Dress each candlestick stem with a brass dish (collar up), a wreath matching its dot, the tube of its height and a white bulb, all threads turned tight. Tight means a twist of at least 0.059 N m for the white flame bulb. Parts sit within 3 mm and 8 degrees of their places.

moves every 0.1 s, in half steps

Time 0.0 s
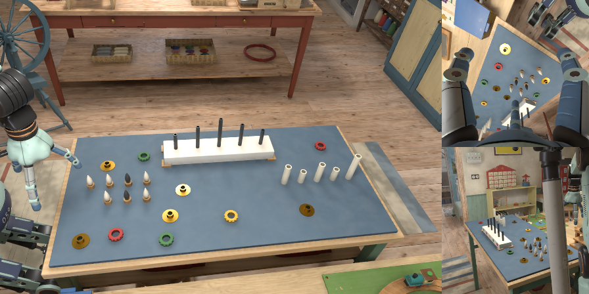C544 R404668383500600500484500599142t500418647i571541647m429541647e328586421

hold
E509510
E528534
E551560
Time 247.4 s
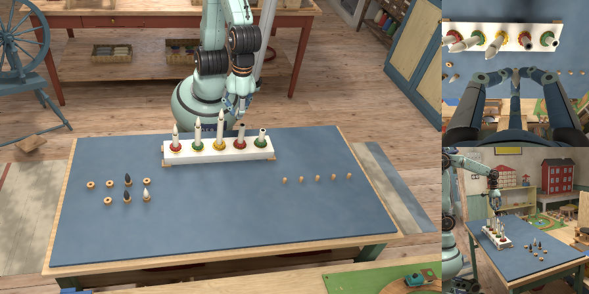C544 R527675470501600498594498465013t500486646i513508646m487507646e501586550

R534552547502502498500
R517542523
R506524508
R500510502
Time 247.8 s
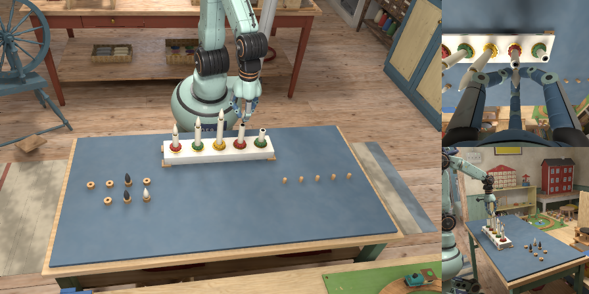C544 R531684477502600499594498465013t500486646i513508646m487507646e500585551

hold
R500500500
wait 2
R500504502
R498506504t500509495i490493494m510493494
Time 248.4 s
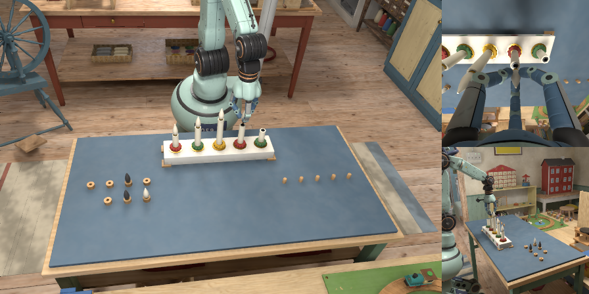C544 R531685477502600499594498465013t500486646i513508646m487507646e500585551

R498508504
R498510502
R500510500
R500508498
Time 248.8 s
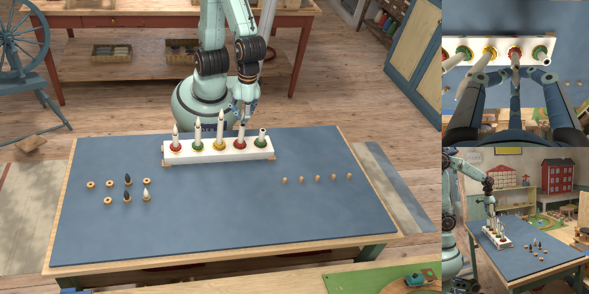C544 R531686478502600499594498465013t500486646i513507646m487507646e500585551

R500508500
R500510500
R500510500
R500500500
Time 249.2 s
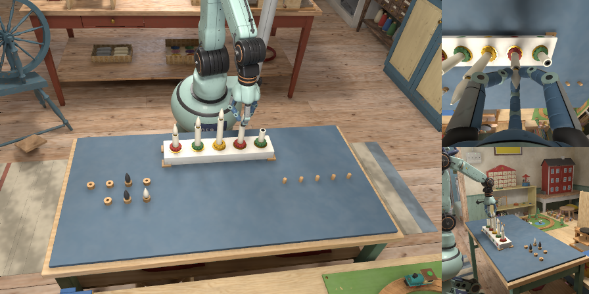C544 R531688477502600499594497465013t500487646i513507646m487507646e501586550

hold
hold
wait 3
R500500500502546500500
R502500500502594500500
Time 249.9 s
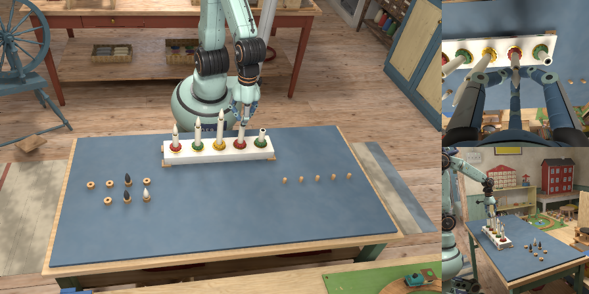C544 R531688477502600499588498452013t500486646i513507646m487507646e501586550

R502500500502608502500
R502500500502608500500
R502500500502610500500
R502500500502610500500
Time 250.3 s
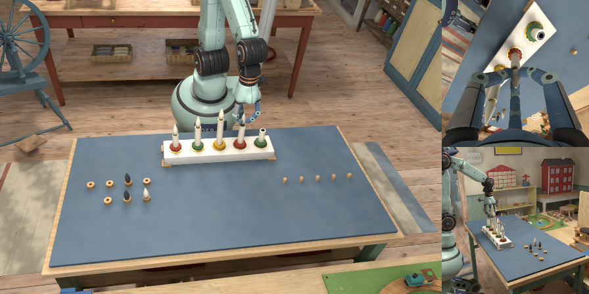C544 R531688478500600499523499403013t500486646i513507646m487507646e501586549

R502500500502610500500
R502500500500610500500
R502500500500608500500
R502500500500610498500
